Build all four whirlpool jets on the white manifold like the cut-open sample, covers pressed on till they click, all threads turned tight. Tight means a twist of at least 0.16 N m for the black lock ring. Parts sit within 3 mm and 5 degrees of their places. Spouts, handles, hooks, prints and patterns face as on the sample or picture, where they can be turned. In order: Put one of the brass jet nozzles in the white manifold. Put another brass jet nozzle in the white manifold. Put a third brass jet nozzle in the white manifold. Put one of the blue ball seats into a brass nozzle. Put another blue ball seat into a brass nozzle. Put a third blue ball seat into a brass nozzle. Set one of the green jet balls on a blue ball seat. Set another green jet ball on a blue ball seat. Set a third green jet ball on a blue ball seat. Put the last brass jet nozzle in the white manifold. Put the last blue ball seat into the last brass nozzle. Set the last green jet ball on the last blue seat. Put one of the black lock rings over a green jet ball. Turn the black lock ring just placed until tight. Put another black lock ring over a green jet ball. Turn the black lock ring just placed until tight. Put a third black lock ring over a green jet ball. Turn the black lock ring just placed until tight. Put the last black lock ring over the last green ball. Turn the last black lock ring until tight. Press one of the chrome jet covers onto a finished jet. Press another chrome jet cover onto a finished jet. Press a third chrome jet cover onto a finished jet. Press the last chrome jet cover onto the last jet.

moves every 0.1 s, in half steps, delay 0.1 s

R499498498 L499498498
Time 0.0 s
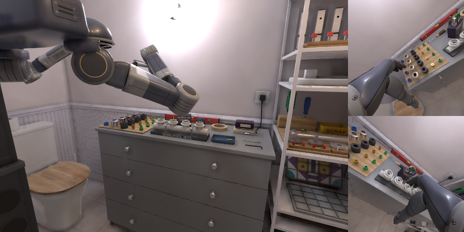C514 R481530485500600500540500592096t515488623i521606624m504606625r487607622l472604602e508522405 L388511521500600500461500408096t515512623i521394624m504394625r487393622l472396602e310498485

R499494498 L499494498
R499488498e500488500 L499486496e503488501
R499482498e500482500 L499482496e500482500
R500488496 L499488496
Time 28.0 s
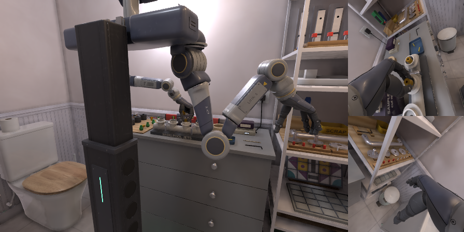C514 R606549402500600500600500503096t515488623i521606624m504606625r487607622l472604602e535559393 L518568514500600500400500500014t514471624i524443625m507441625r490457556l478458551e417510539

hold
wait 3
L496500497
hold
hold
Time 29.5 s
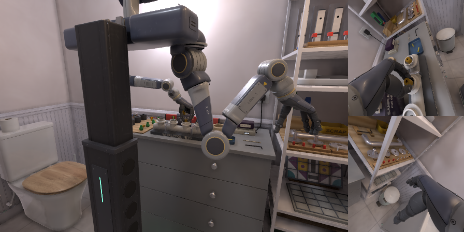C514 R606549402499600500600501503096t515488623i521606624m504606625r487607622l472604602e535559393 L518568514499600500400499500021t514473624i524438625m507436626r490457556l478458551e417509539

L472458521499482498500t501504500i500492500m500494500r500501504l500501504e472476503
L452452538500476500500t500498500i499499500l500501502
L432460557500476500500r500500502l500500502
L422474567500476500500m500501500l501502503
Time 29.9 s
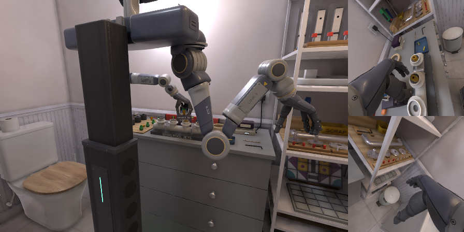C514 R606549402499600500600501503096t515488623i521606624m504606625r487607622l472604602e535559393 L510559520500600500401500486038t515480624i524427625m507427625r490459561l478460555e406505539

L417488571500476500500t500499500r500500502e412488477
L417496571500476500500r500500502l501501503e414488472
L418504573500476500500r500500502e420494466
L421508574500476500500r500500502e430498464
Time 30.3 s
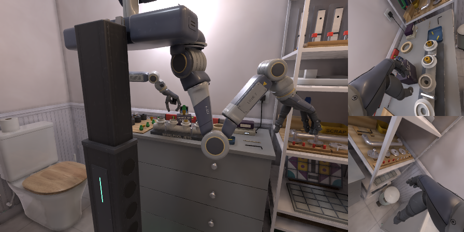C514 R606549402500600500600500503096t515488623i521606624m504606625r487607622l472604602e535559393 L495557535500600500405500470036t515479624i523428625m507428625r490459564l479462558e391503534

L424510575501476502500e440498465
L424514575501476502500r500501501e449502465
L424516576500476500500e456506466
L426518576500476500500e462504470
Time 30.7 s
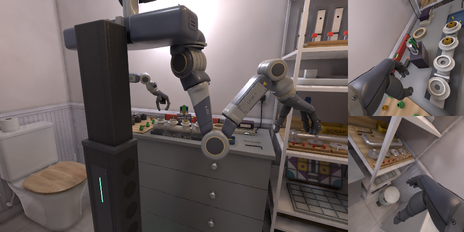C514 R606549402500600500600500503096t515488623i521606624m504606625r487607622l472604602e535558393 L475560554500600500413500450036t515479624i523428625m507428625r490460566l479461559e374504524

L429522576500476500500e471508474
L431524580500476500500e481510480
L434526583501474502500e493510490
L440526584503474501500e500514496
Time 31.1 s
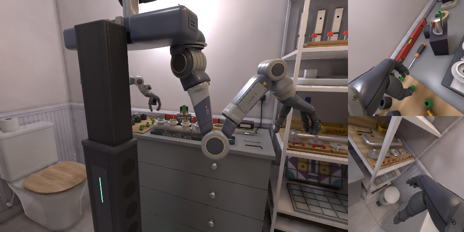C514 R606549402500600500600500503096t515488623i521606624m504606625r487607622l472604602e535559393 L461564569500600499423500437036t515479624i523428625m507428625r490460566l479461559e370505520

L448530587502476499500e509514504
L458532589500476500500
L479532587501476502500
L499530577501476502500
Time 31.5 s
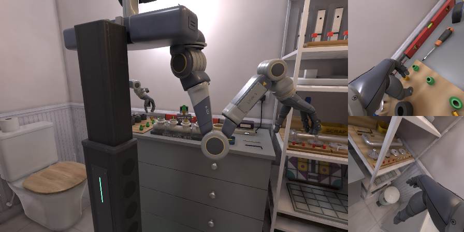C514 R606549402500600500600500503096t515488623i521606624m504606625r487607622l472604602e535559393 L449572592500600499438499421036t515479624i523428625m507428625r490460566l479461559e374509523

L514522554502480499500
L519510529502484499500
L513504509
L504500500
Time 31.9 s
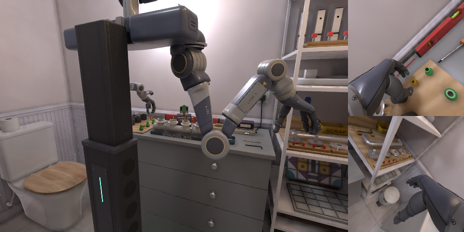C514 R606549403500600500600500503096t515488623i521606624m504606625r487607622l472604602e535559393 L451576602500600499449499414036t515479624i523428625m507428625r490460566l479461559e381511527

Le502492504
L499498498
hold
hold
